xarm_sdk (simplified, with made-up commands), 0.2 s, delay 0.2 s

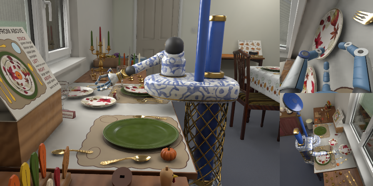R 547 -249 61, 90 21 -37, -36 -8 -93, 53, tips 0 -14 147, 39 23 147, -39 23 147. Base. Camera 260 1462 457, 0 -97 -25, -100 0 2
arm.set_servo_cartesian([547.4, -249.2, 61.0, -112.0, 0.1, -76.7])
arm.set_gripper_position(317)
arm.move_thumb(0.0, -13.7, 146.9)
arm.move_index(38.9, 22.7, 146.7)
arm.move_middle(-38.7, 22.6, 146.7)
base.move(0.0, 0.0, 0.0)

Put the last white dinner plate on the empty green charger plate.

arm.set_servo_cartesian([573.6, -242.9, 39.4, -112.0, 0.1, -76.2])
arm.set_gripper_position(320)
arm.move_thumb(0.0, -13.5, 146.9)
arm.move_index(38.4, 22.5, 146.7)
arm.move_middle(-38.2, 22.5, 146.7)
